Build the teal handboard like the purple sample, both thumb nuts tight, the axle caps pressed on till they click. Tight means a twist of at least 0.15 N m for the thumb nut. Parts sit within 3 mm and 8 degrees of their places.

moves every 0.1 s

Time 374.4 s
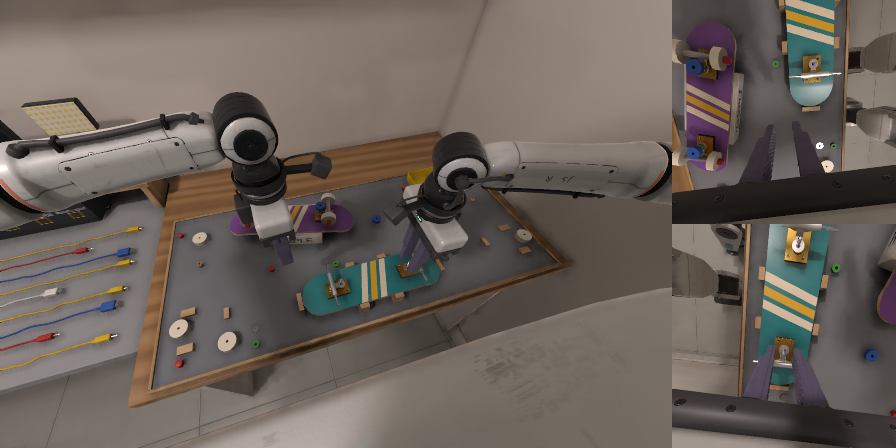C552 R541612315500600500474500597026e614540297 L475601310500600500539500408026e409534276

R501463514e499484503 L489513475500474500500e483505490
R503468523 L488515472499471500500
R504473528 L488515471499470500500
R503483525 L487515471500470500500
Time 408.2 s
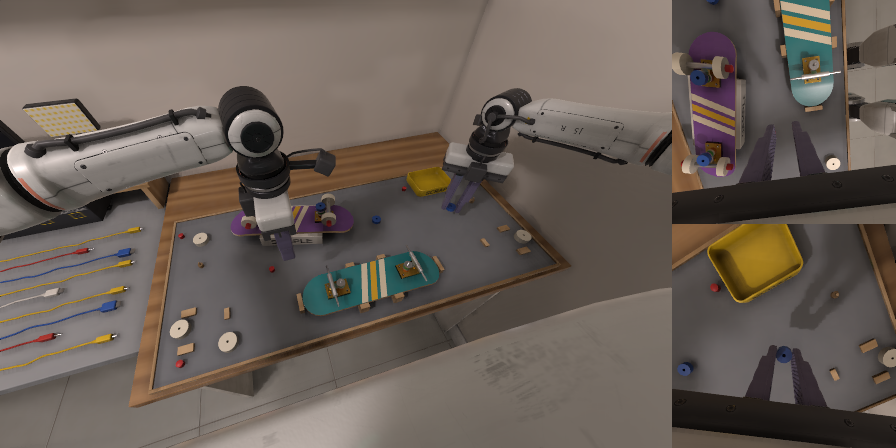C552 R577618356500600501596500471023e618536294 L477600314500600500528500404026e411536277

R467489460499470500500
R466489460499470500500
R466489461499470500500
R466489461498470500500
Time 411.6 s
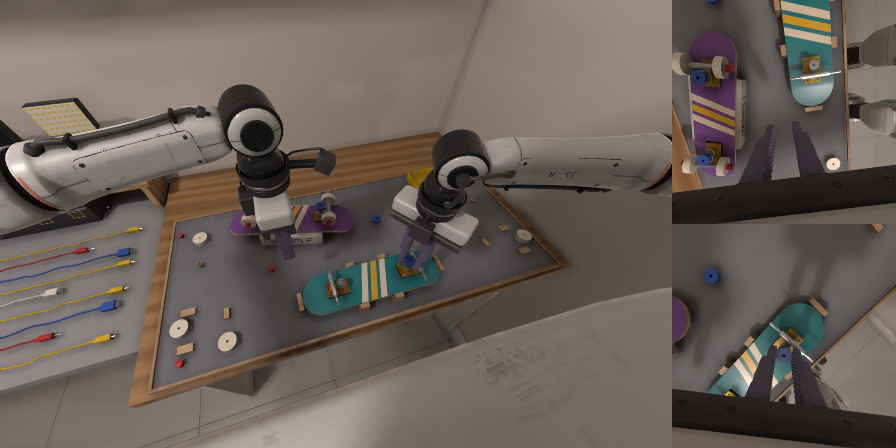C552 R542613314500600500571500429023e614537298 L477600314500600500528500404026e411536277

R501501500500555501500
R501501500499554500500
R501501500499554500500
R501501500500554500500
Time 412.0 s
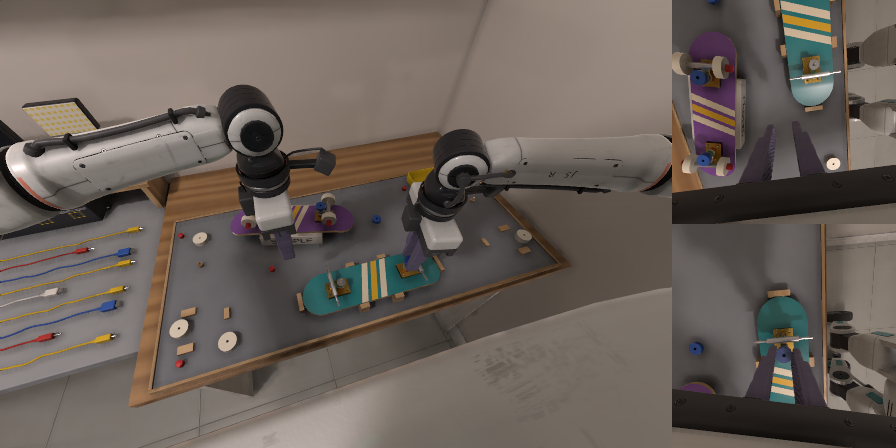C552 R542614314500600500495500400023e614538297 L477600314500600500528500404026e411536277

R501501500500555500500
R501501499500555500500e499501500
R501501499499554500500
R500501499499554500500
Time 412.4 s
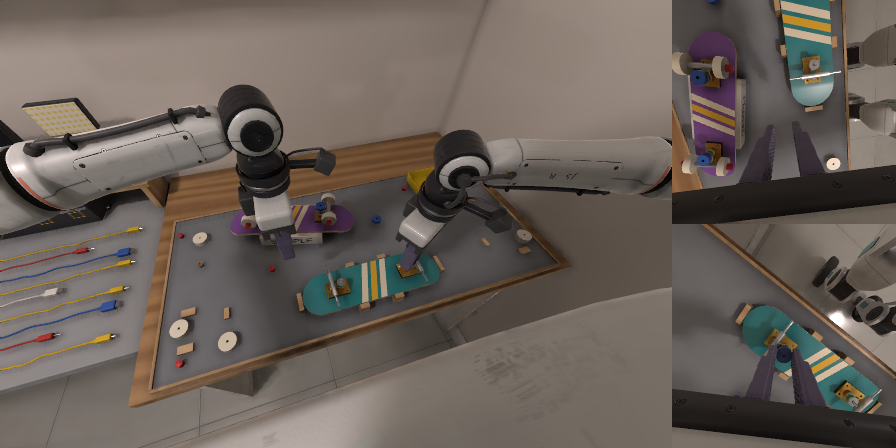C552 R542613314500600500423500437023e615539297 L477600314500600500528500404026e411536277

R500501499499555500500
R500501499500554500500e500500500
R500501500500554500500
R500501500500554500500
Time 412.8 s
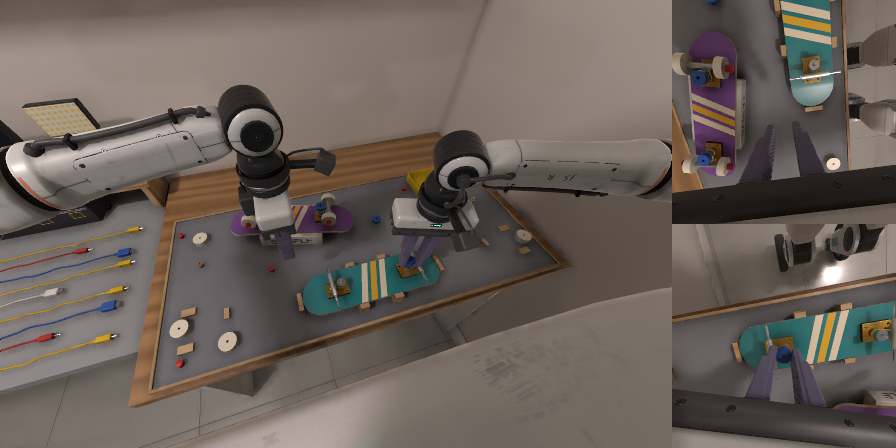C552 R542614314500600500401500515023e615540297 L477600314500600500528500404026e411536277

R500501500500554500500
R500501500499555500500
R500501500499555500500e501500500
R500501500500554500500
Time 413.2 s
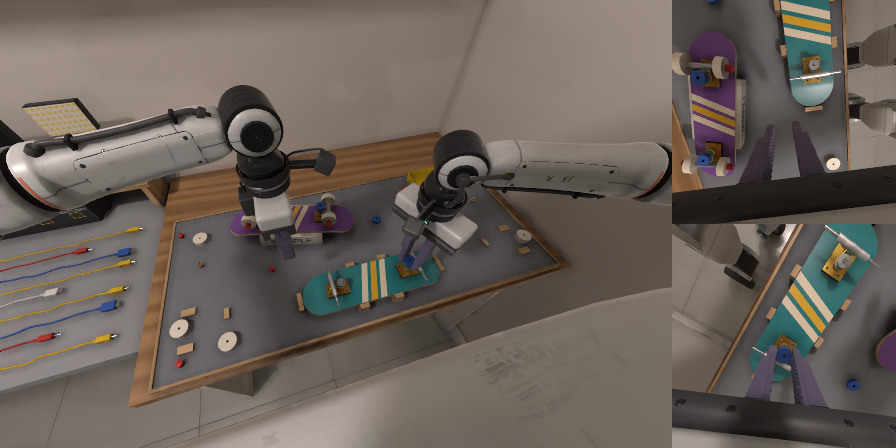C552 R542614314500600500445500583023e614541297 L477600314500600500528500404026e411536278

R500501500500550500500
R500501500500531500500
R500501500500511500500
hold
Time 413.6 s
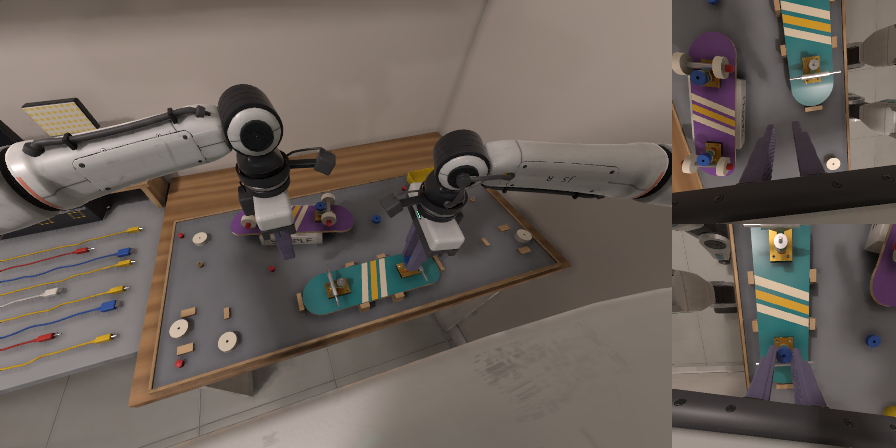C552 R542614314500600500490500600023e615541297 L477600314500600500528500404026e411536277

hold
R500501500500499500514
R500501500500499500509
hold
hold
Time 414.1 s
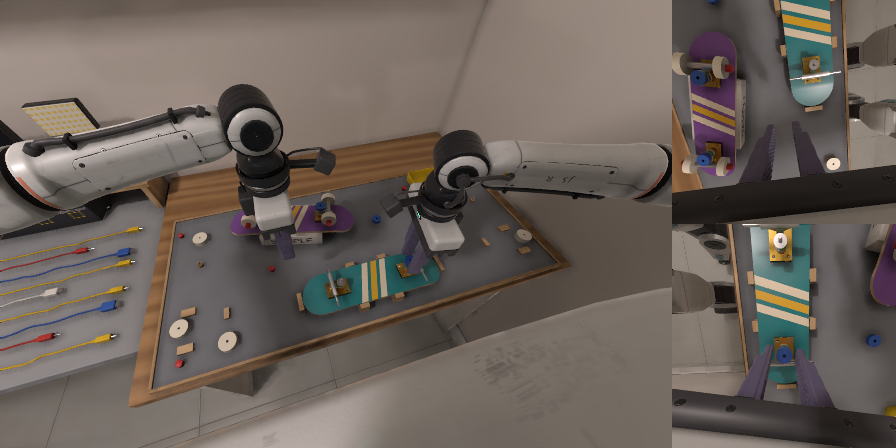C552 R542614314500600500490500600034e615541297 L477600314500600500528500404026e411536277

R500500500500500500500
hold
hold
R500499500500500500505
R500499500500496500500
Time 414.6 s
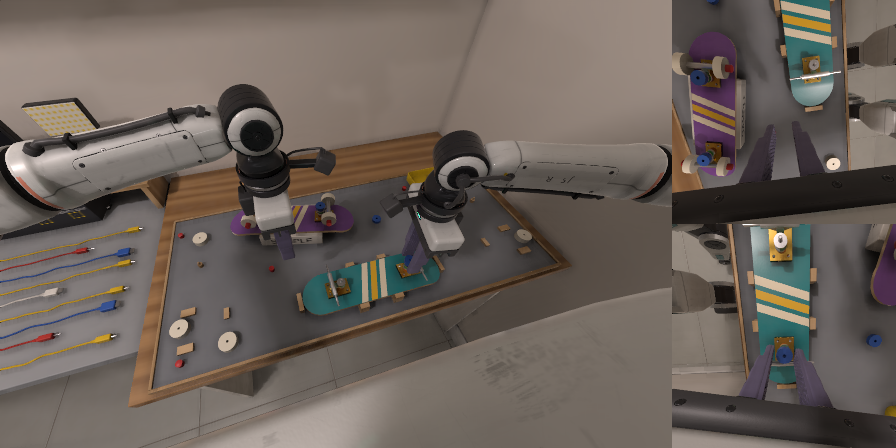C552 R542614314500600500490500600032e614541297 L477600314500600500528500404026e411536277

R500500500500476500500
R500500500500456500500
R500500500500448500500e499497501
R499500500500446500500
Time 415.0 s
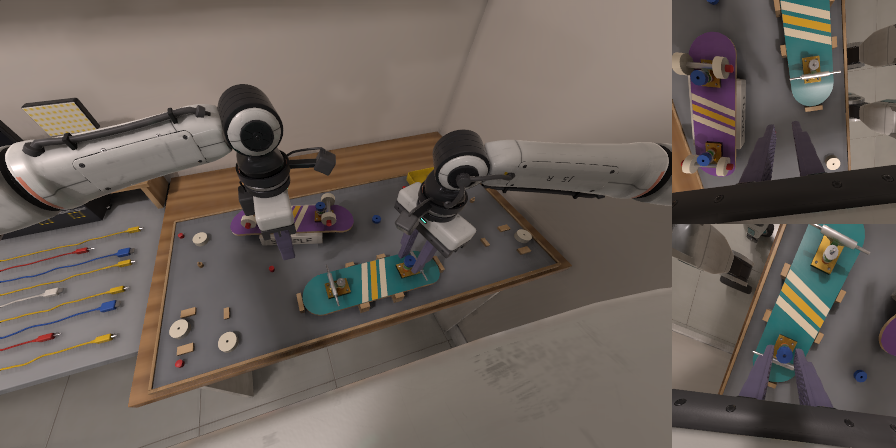C552 R542614314500600500439500579032e614541297 L477600314500600500528500404026e411536277

R499500500500445500500
R500500500500445500500
R501500500500446500500e501495500
R500500500500446500500
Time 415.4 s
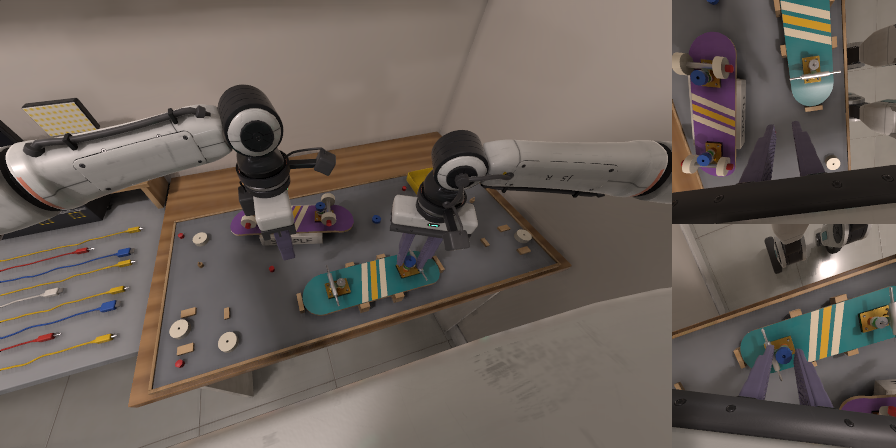C552 R542614314500600500400500508032e614540297 L477600314500600500528500404026e411536277

R500500500500445500500
R500500500500445501500
R500500500500446501500
R500500500500446500500e500496501
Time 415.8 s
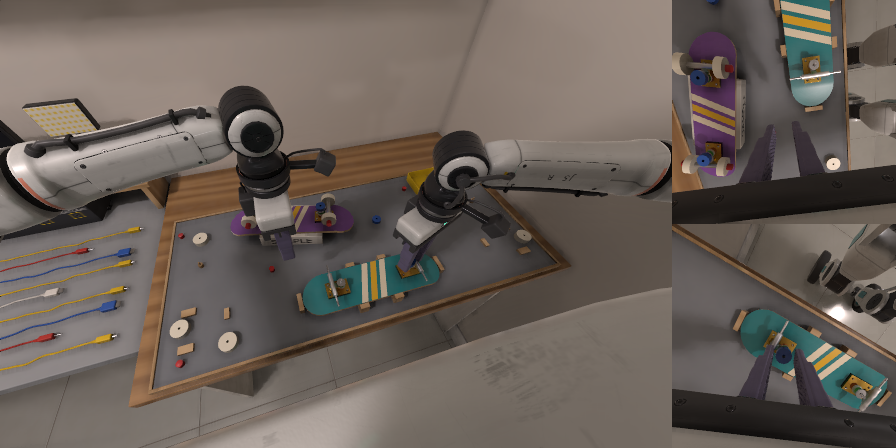C552 R542614314500600500427500431032e614539297 L477600314500600500528500404026e411536277

R500500500500446500500
R500499500500446500500
R500500500500445500500
R500500500500445500500
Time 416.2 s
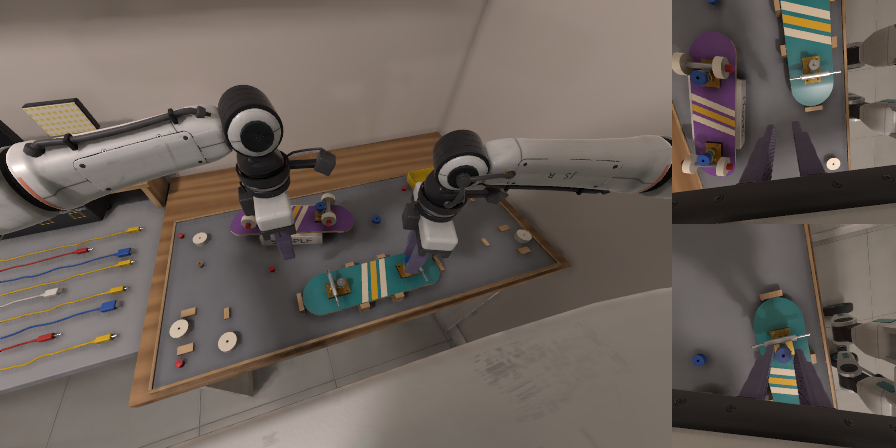C552 R542614314500600500492500400032e614538297 L477600314500600500528500404026e411536277

R500500500500446500500e500494501
R500500500500446500500
R500500501500445500500
R500500500500445500500
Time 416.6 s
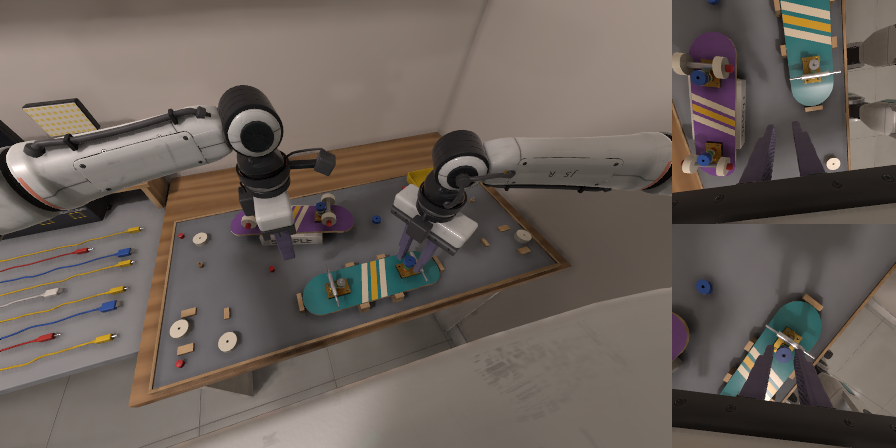C552 R542614314500600500569500427032e614537298 L477600314500600500528500404026e411536277

R500500500500446500500
R500500500500446500500
R500500500500446500500
R500500500500445500500e500495501
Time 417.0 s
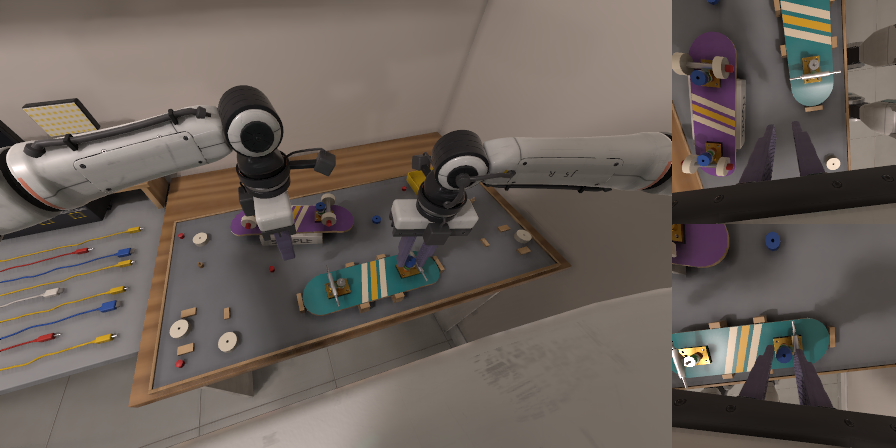C552 R542614314500600500600500502032e614537298 L477600314500600500528500404026e411536277

R500500500500445500500
R500499500500450500500
R500500500500469500500
R500500500500489500500
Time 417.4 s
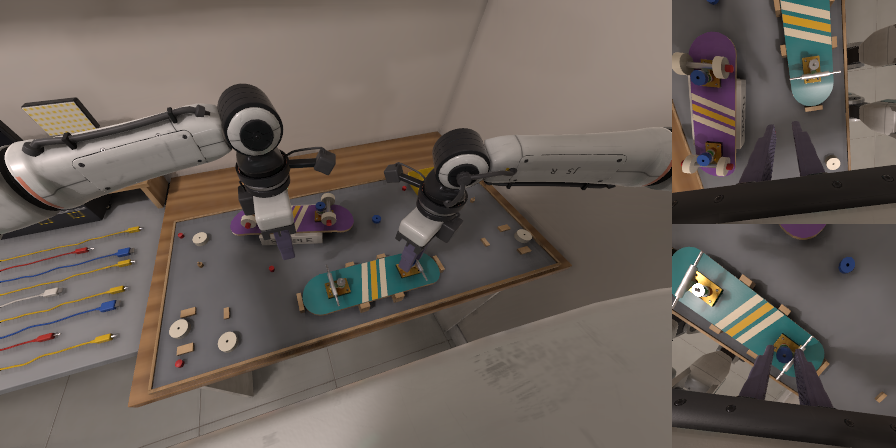C552 R542613314500600500569500572032e614535298 L477600314500600500528500404026e411536277

hold
hold
R500500500501501500482
hold
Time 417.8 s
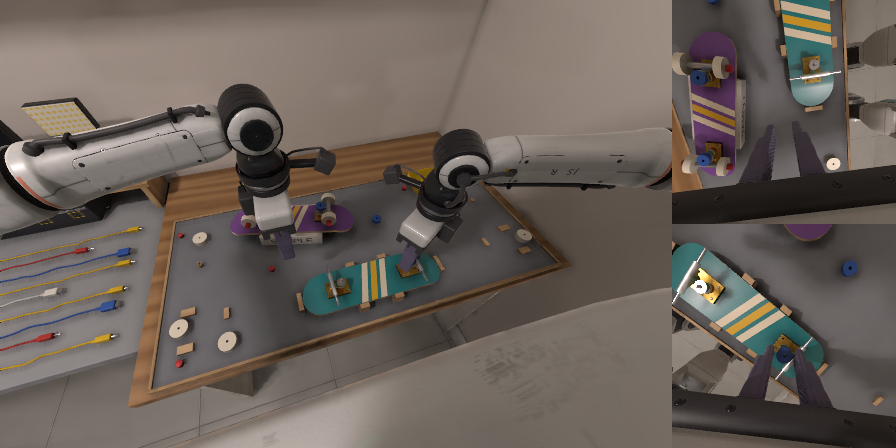C552 R541613314500600500568500573032e614535298 L477600314500600500528500404026e411536277

R501500500500500500500
hold
R500500500500504500500
R500500500500523500500
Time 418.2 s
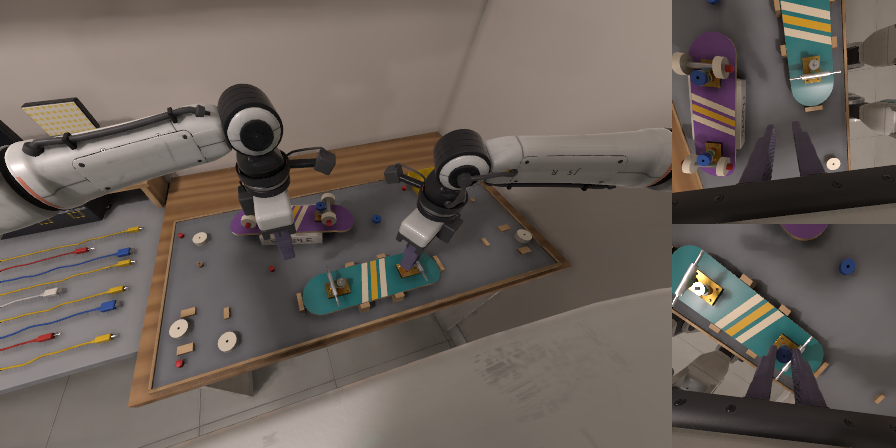C552 R542613314500600500573500568023e614535298 L477600314500600500528500404026e411536277

R500500500499544500500
R500500500499553500500
R500500500500554500500e500500500
R500500500500554500500
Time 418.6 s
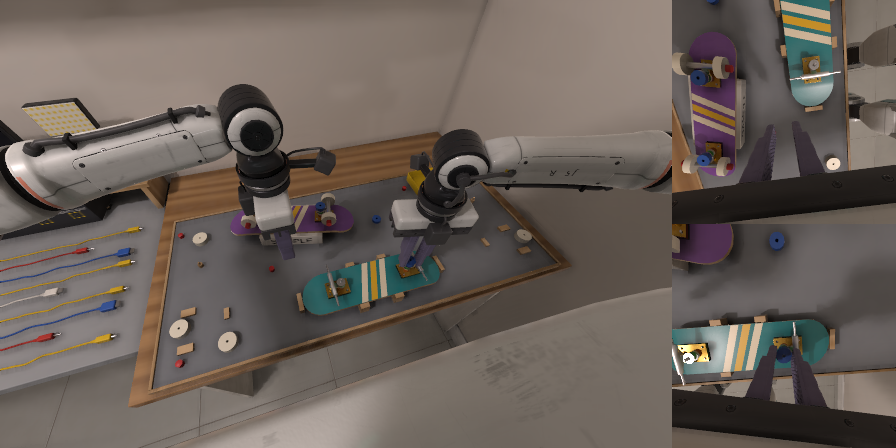C552 R542613314500600500600500506023e614536298 L477600314500600500528500404026e411536277

R500500500500555500500
R500500500500555500500
R500500500500554500500e502501499
R500500500500554500500
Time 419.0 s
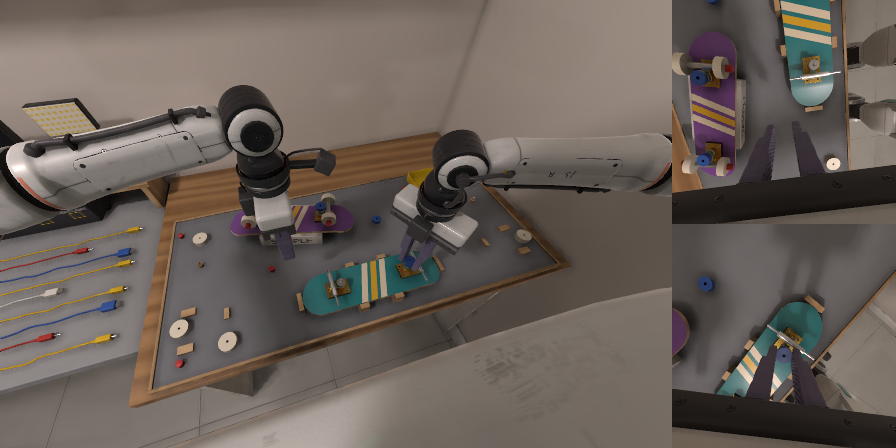C552 R542614314500600500564500423023e614537298 L477600314500600500528500404026e411536277

R500500500500555500500
R500500500500555500500e502501499
R500500500500555500500
R500500500500555500500
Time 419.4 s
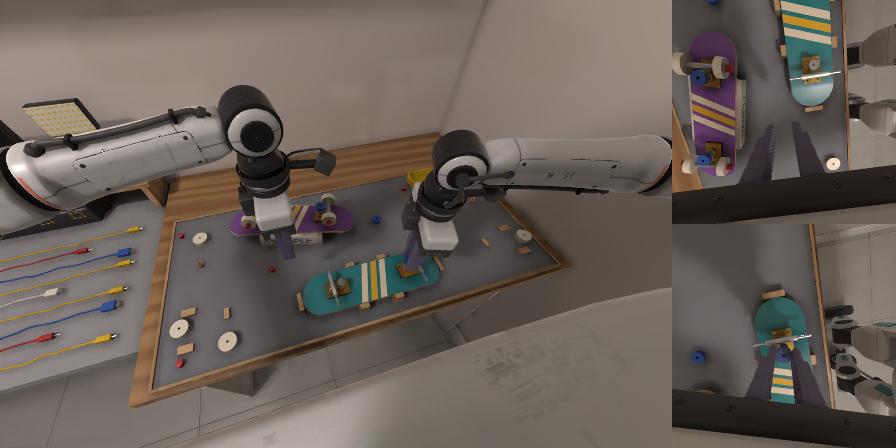C552 R542614314500600500485500401023e614538297 L477600314500600500528500404026e411536277

R500500500500554500500e502501499
R500500500500554500500
R500500500500555500500
R500500500500555500500
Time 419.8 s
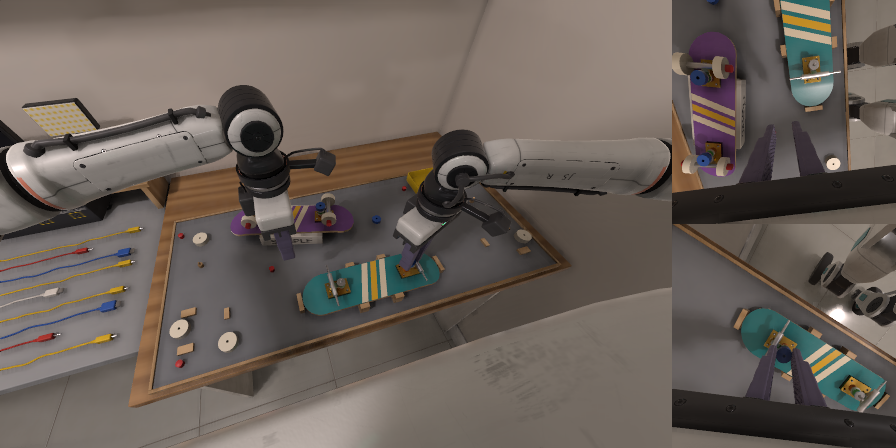C552 R542614314500600500423500437023e614539297 L477600314500600500528500404026e411536277

R500500500500554500500e501498500
R500500500500554500500
R500500500500555500500
R500500500500555500500
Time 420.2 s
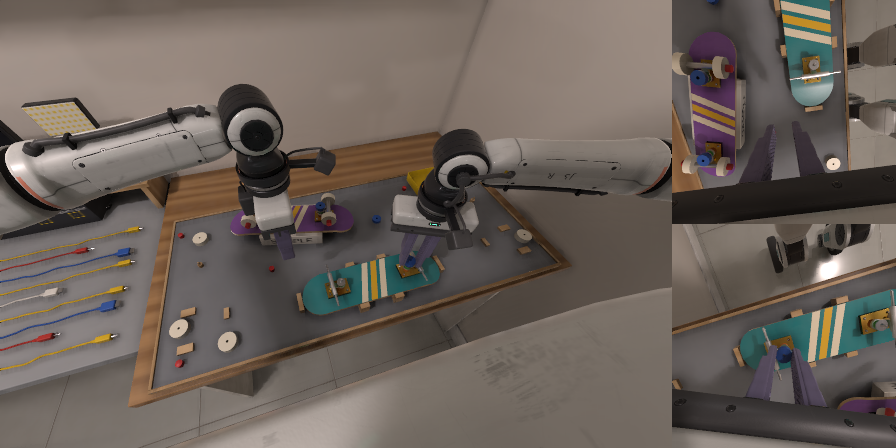C552 R542613314500600500403500525023e614539297 L477600314500600500528500404026e411536277

R500500500500555500500
R500500500500555500500
R500500500500554500500
R500500500500554500500e500499500
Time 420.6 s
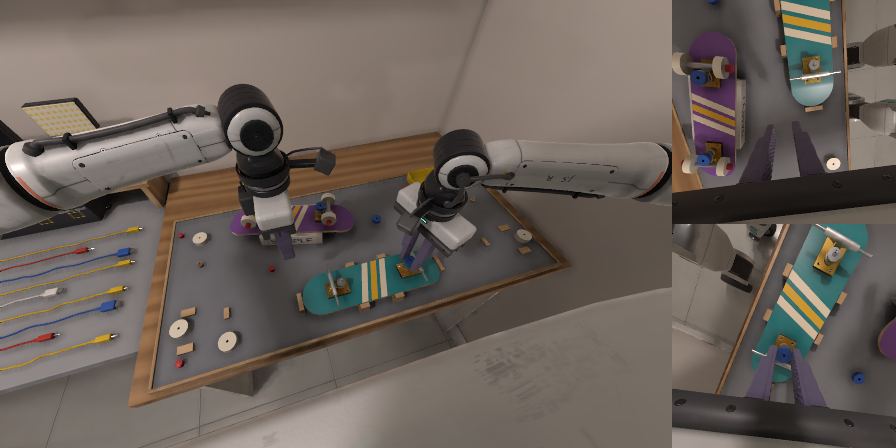C552 R542614314500600500454500589023e614541297 L477600314500600500528500404026e411536277

R500500500500551500500
R500500500500532500500
hold
hold
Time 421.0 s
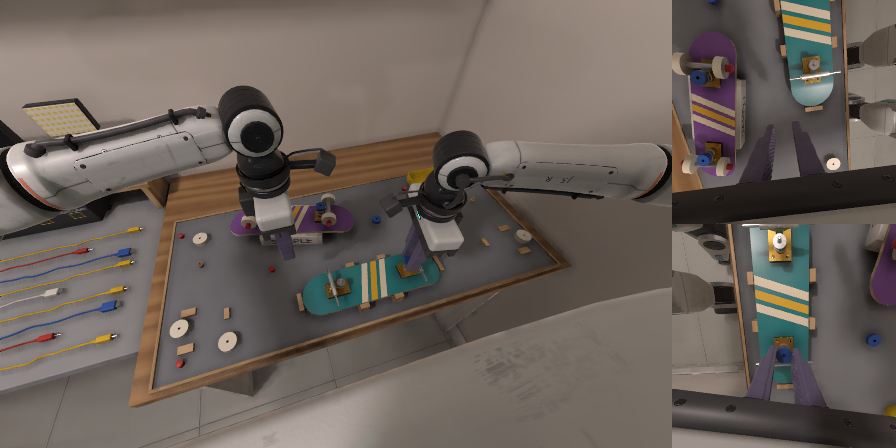C552 R542614314500600500491500600023e614541297 L477600314500600500528500404026e411536277

R500500500500500500500
R500500500500500500515
R500500500500500500509
hold
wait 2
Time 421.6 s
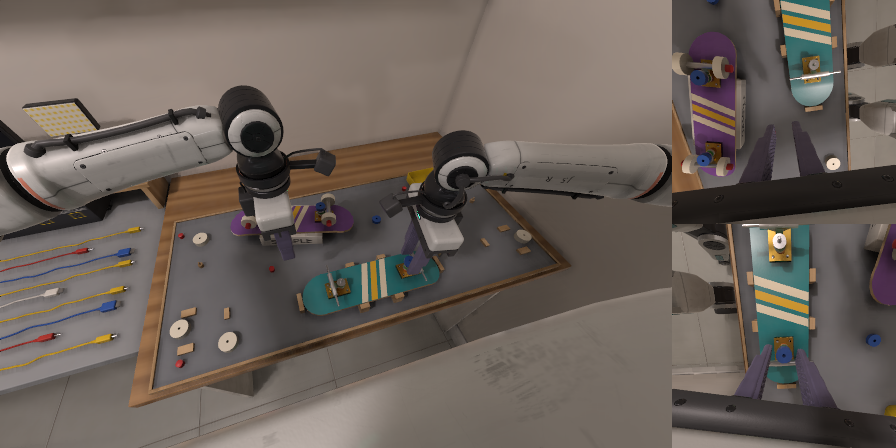C552 R542614314500600500491500600032e614541297 L477600314500600500528500404026e411536277

hold
R500500500500496500500
R500500500500477500500
R500500500500456500500
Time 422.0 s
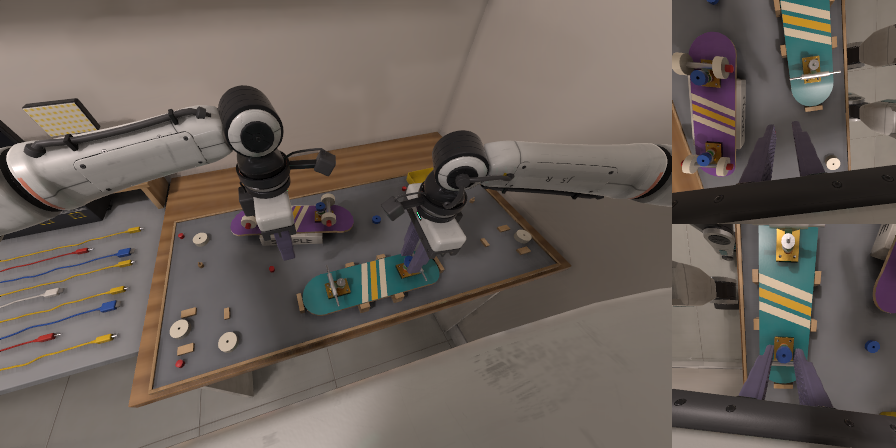C552 R542614314500600500475500597032e614541297 L477600314500600500528500404026e411536277

R500500500500447500500
R500500500500446500500
R500500500500446500500e500496501
R500500500500445500500
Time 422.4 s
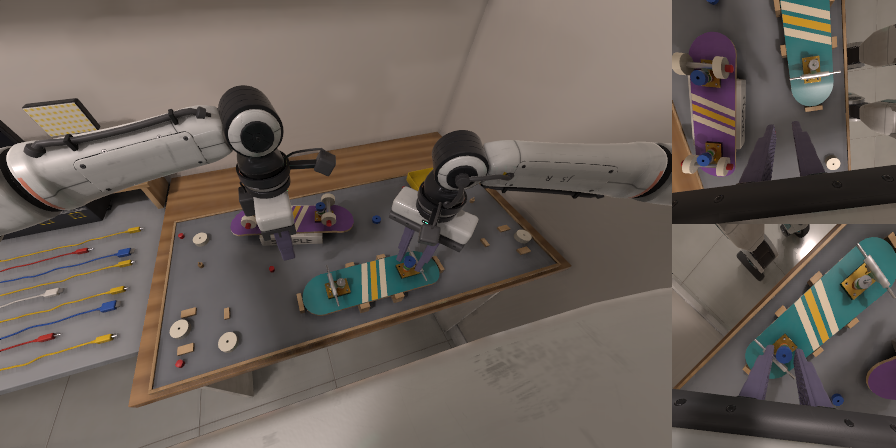C552 R542614314500600500412500548032e614540297 L477600314500600500528500404026e411536277

R500500500500445500500
R500500499500446500500
R500500500500446500500e502496500
R500500500500445500500
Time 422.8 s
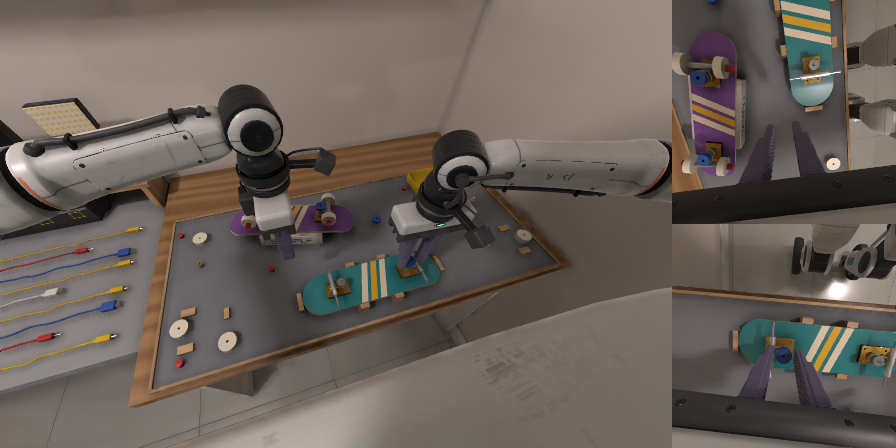C552 R542614314500600500406500467032e614539297 L477600314500600500528500404026e411536277

R500499500500445500500
R500500500500446501500
R500500500500446501500e502495499
R500500500500446500500
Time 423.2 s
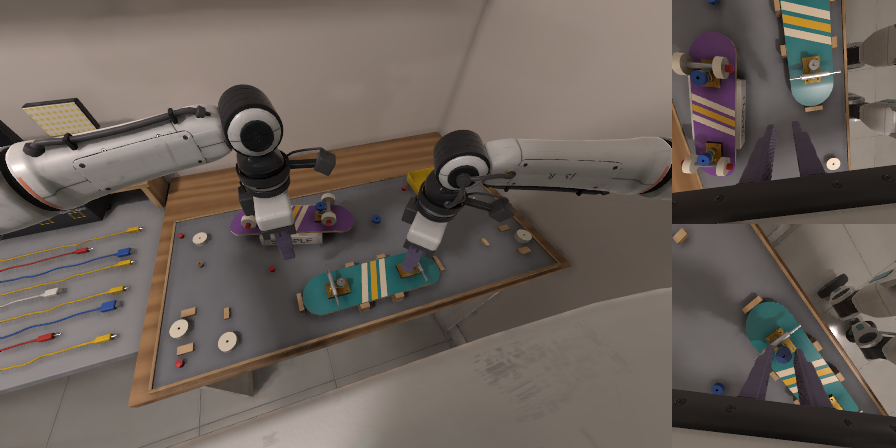C552 R542614314500600500461500408032e614538297 L477600314500600500528500404026e411536277

R500500500501445500500
R500500500500445500500
R500500500500446500500
R500500500500446500500
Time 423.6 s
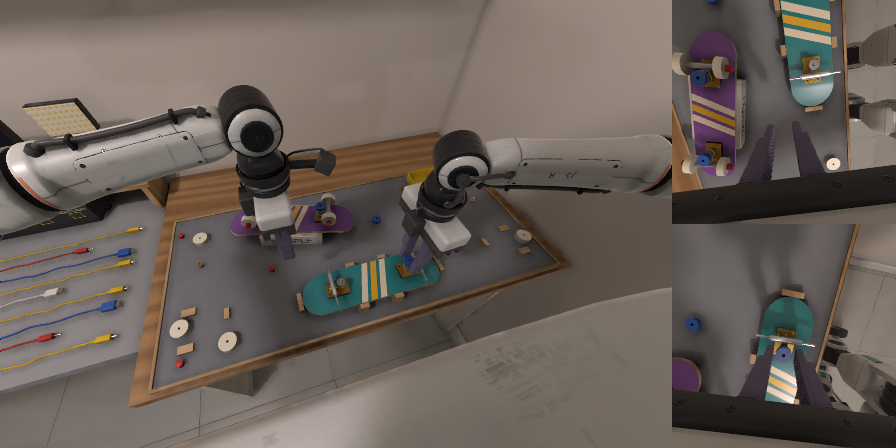C552 R541614314500600500542500409032e614538297 L477600314500600500528500404026e411536277

R501500500500446500500e499495501
R500500500500445500500
R500499501500445500500
R500500500500446500500
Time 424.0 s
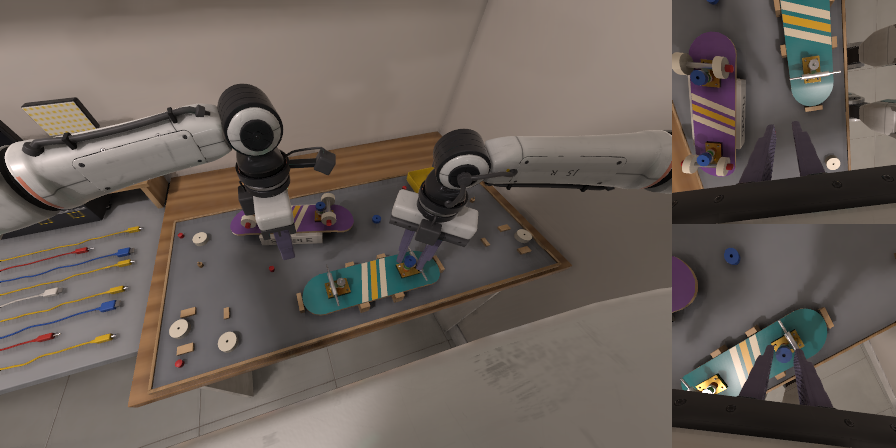C552 R542613314500600500596500471032e614536298 L477600314500600500528500404026e411536277

R500500500501446500500
R500500500501445500500
R500500500500445500500e499496501
R500500500500450499500
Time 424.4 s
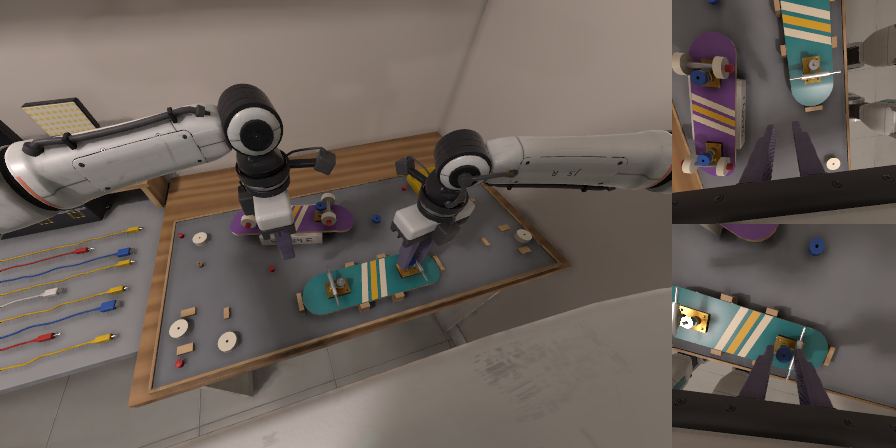C552 R542613314500600500586500551032e614536298 L477600314500600500528500404026e411536277

R500500500500469499500
R500500500500489500500
hold
hold
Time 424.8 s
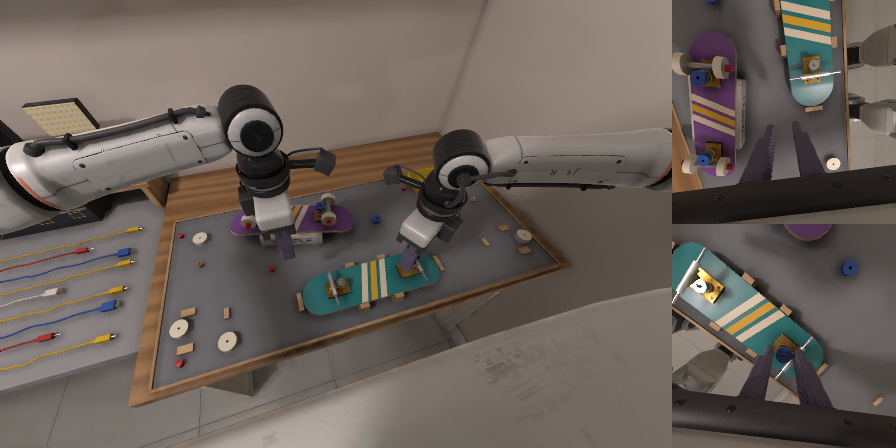C552 R542614314500600500568500573032e614535298 L477600314500600500528500404026e411536277

R500500500500501500482
hold
hold
hold
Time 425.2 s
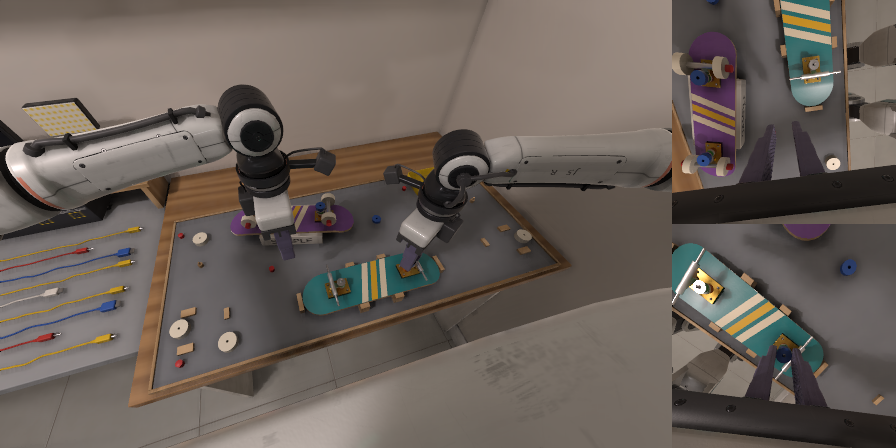C552 R542614314500600500569500573023e614535298 L477600314500600500528500404026e411536277

hold
hold
R500500500500504500500
R500500499500523500500
R500500499500544500500
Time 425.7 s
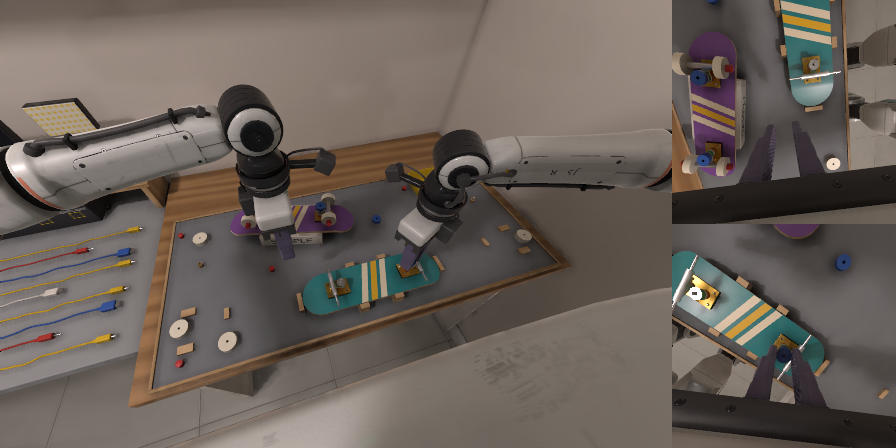C552 R542614314500600500579500561023e614536298 L477600314500600500528500404026e411536277

R500500500500553500500
R500500500499554500500e501499500
R500500500500554500500
R500500500500554500500
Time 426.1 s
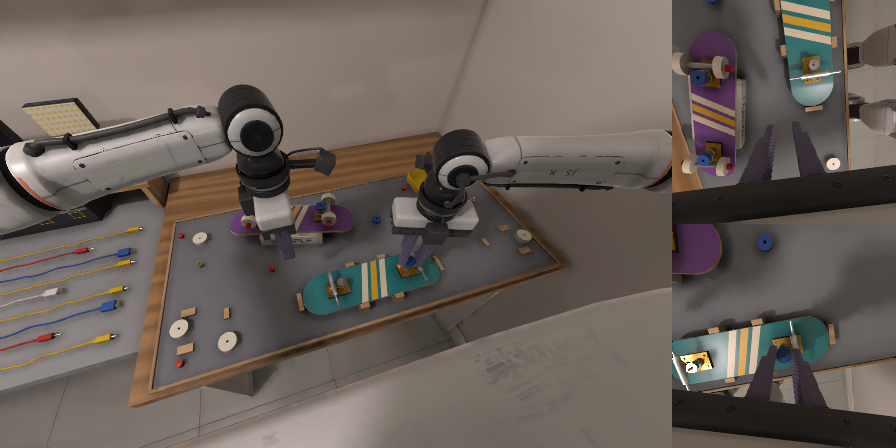C552 R542614314500600500600500495023e614536298 L477600314500600500528500404026e411536277

R500500500500555501500
R500500499500555501500
R500500500500554500500e500500500
R500500500500554500500
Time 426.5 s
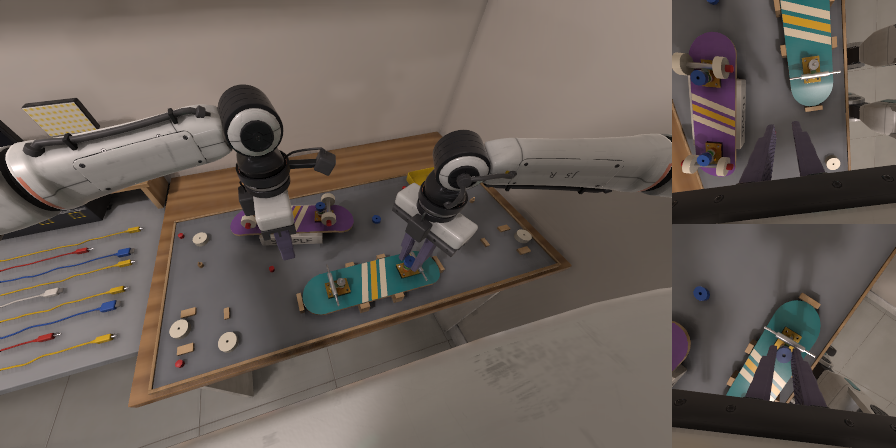C552 R542614314500600500563500422023e614537297 L477600314500600500528500404026e411536277

R500500500500555500500
R500500500500555500500
R500500499500555500500
R500500499500555500500e501498500
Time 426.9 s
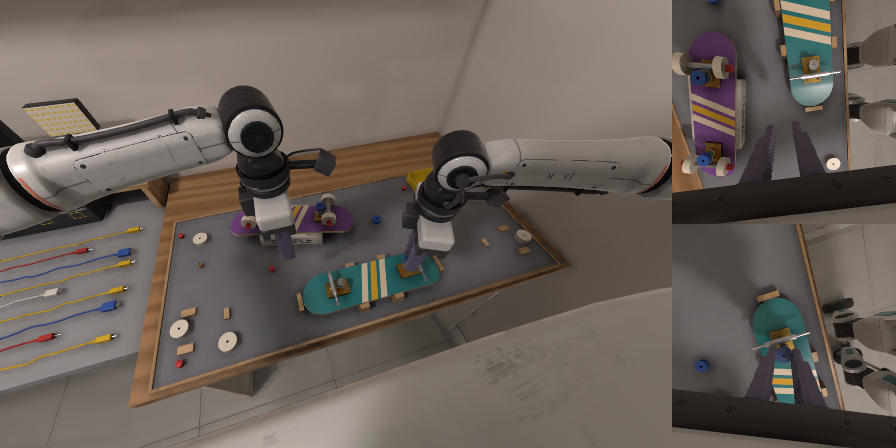C552 R542614314500600500474500403023e614539297 L477600313500600500528500404026e411536277

R500500499500554500500
R500500499500554500500
R500500500500555500500
R500500500500555501500
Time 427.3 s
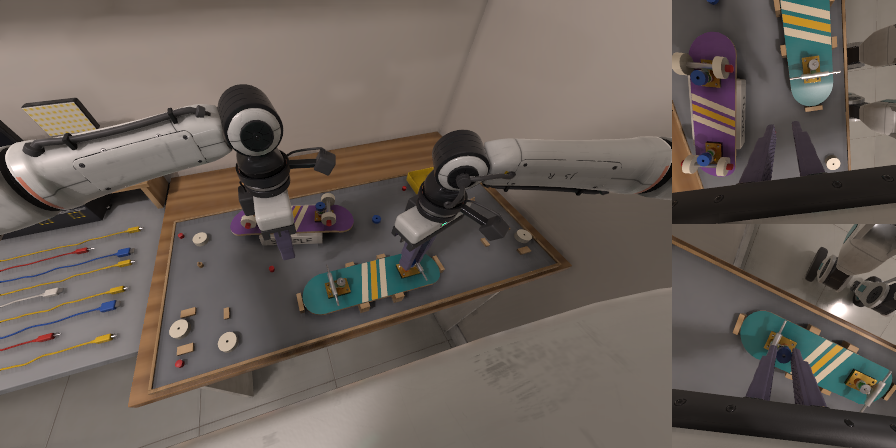C552 R542614314500600500411500455023e614539297 L477600314500600500528500404026e411536277

R500500500500554501500
R500500500500554500500
R499500500500555500500e499500501
R500500500500555500500
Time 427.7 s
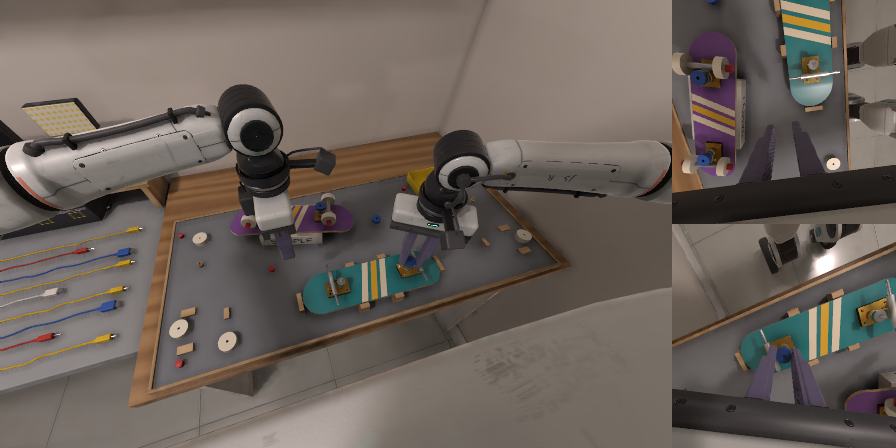C552 R542614314500600500407500536023e614540297 L477600314500600500528500404026e411536277

R500500500500555500500
R500500500500555500500
R500500500500554500500e500501500
R500500500500550500500
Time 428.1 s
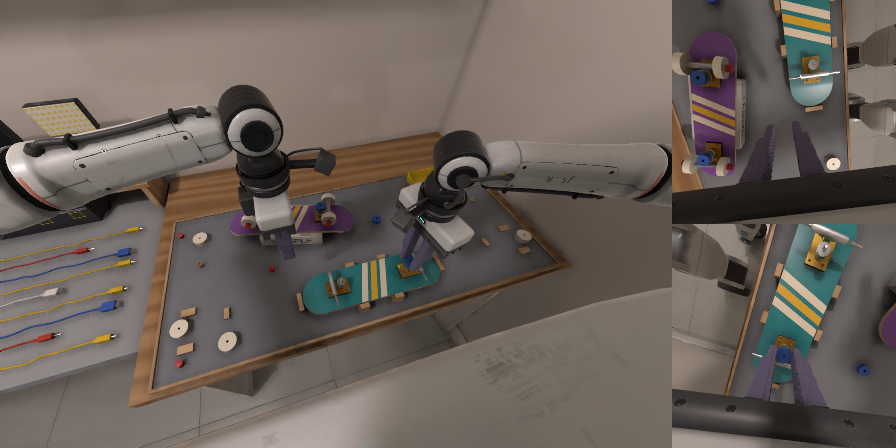C552 R542614314500600500464500593023e614541297 L477600314500600500528500404026e411536277

R500500500500531500500
R500500500500511500500
hold
hold
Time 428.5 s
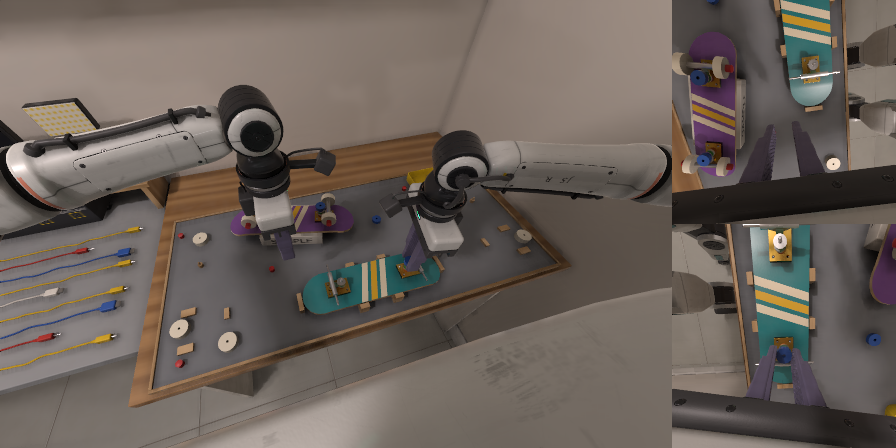C552 R542614314500600500491500600023e614541297 L477600314500600500528500404026e411536277

R500500500500500500515
R500500500500500500509
hold
hold
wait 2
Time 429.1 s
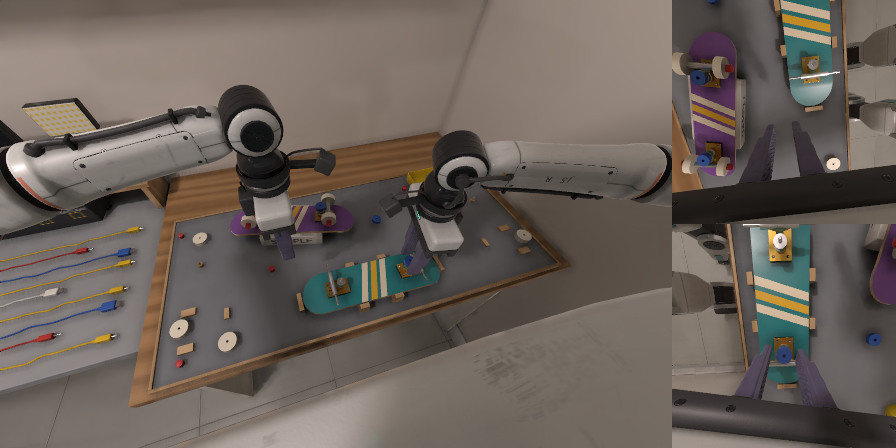C552 R542614314500600500491500600038e614541297 L477600314500600500528500404026e411536277

hold
hold
R500500500500496500500
R500500500500477500500
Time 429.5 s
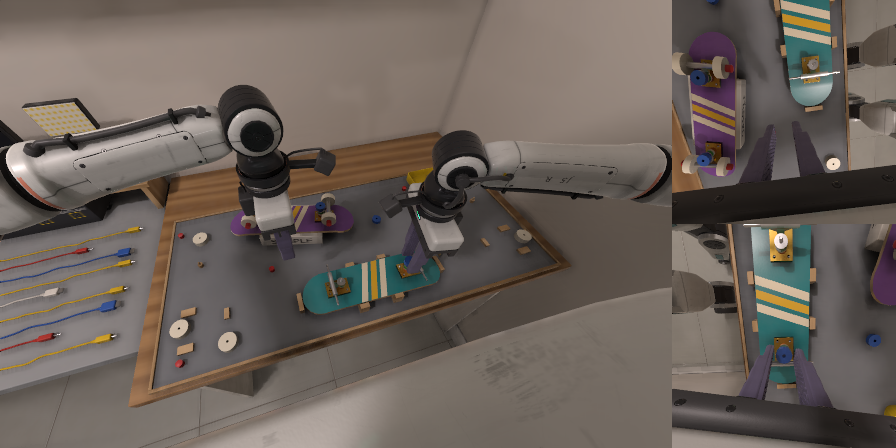C552 R542614314500600500490500600032e614541297 L477600314500600500528500404026e411536277

R500500500500456500500
R500500500500447500500e502495500
R500500500500446500500
R500500500500446500500
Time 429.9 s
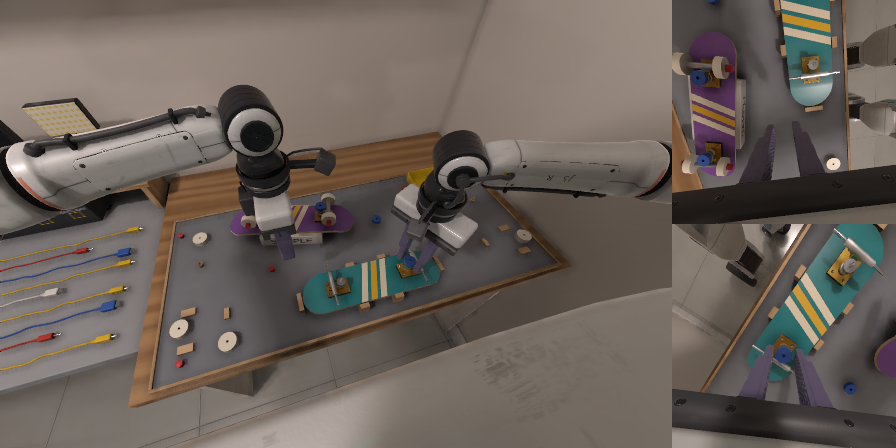C552 R542614314500600500425500566032e614540297 L477600314500600500528500404026e411536277

R500500499500445500500
R500500500500445500500
R500500500500446500500
R500500500500446500500e500495501
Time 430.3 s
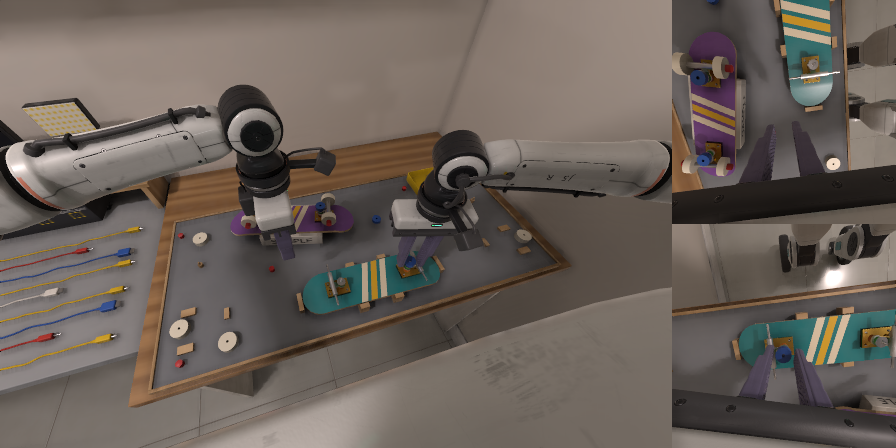C552 R542614314500600500400500498032e614540297 L477600314500600500528500404026e411536277

R500500500500445500500
R500499500500445500500
R500500500500446500500
R500500500500446500500
